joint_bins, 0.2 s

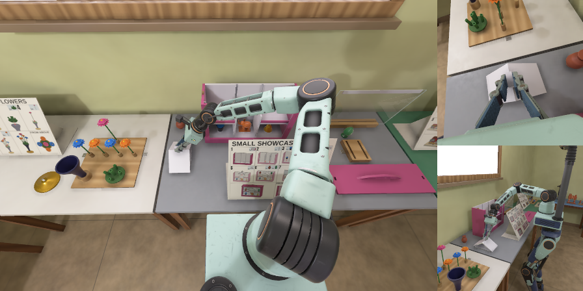R joints 28 85 65 106 103 -30 -24, 460 322 98, -1 58 -81, 100 2 0, 15. Torso joints 406. Base. Camera -9 134 810, 56 -1 -83, -1 -100 0

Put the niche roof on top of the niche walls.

130 124 132 131 131 125 129 1 128 128 128 128
